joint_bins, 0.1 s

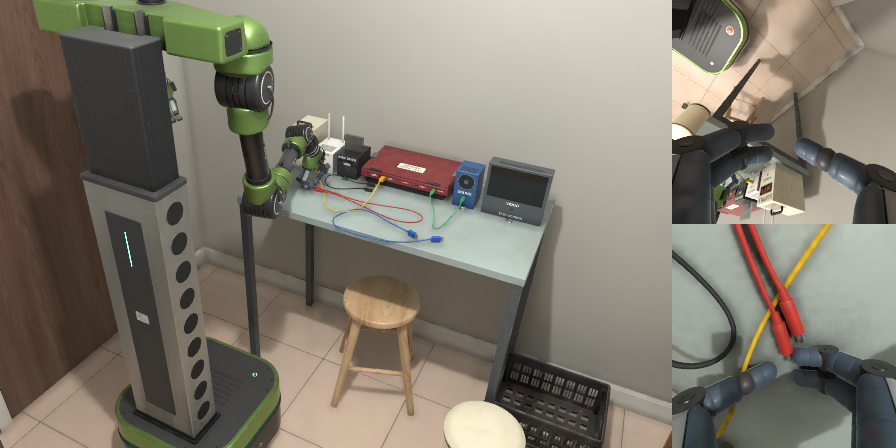R joints -12 6 101 -17 -71 -149, 559 -145 0, 2 5 -100, -95 30 0, 13, tips 0 -15 128, 12 16 130, -12 15 130. L joints 26 4 141 6 -101 -158, 441 341 201, 19 -24 -95, 78 62 0, 18, tips 0 18 129, 12 -17 130, -12 -17 130. Torso joints 637. Base. Camera -1054 -1040 1003, 76 37 -53, 45 -89 2

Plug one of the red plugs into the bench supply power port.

131 127 130 133 130 120 12 128 126 130 128 129 129 128 129 129 128 128 128 128 128 128 36 128 128 128 128 128 128 128 128 128 128 128 128 128
